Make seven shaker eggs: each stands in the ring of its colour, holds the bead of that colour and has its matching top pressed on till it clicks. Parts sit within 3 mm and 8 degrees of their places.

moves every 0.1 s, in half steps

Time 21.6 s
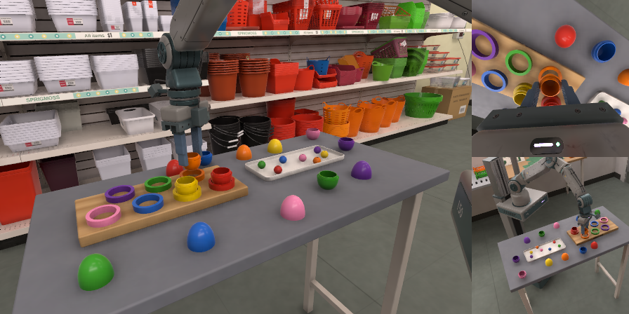C521 R472560403500600500545500589044e521463340

R500522500
R500526500
R500522500
R502516500
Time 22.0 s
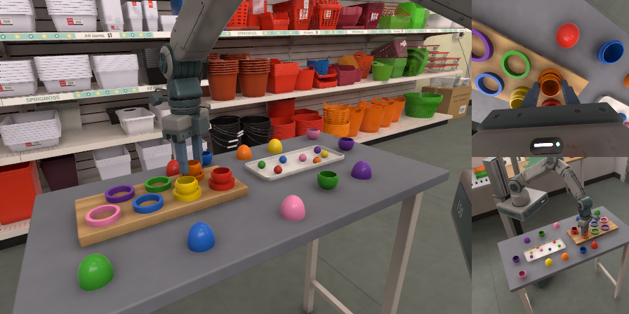C521 R472565402500600500545500589044e520466341

R500508500
R500504502
hold
hold
R500500500500500500516
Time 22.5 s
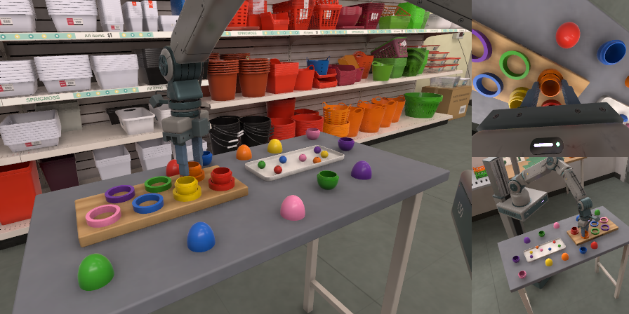C521 R472566402499600500545501589044e520466342

hold
hold
hold
hold
hold
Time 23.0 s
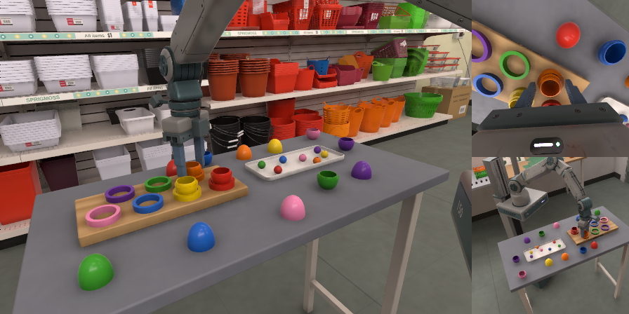C521 R471566402499600500545501589060e520466341

R500484502
R502468504
R503458518
R503458538
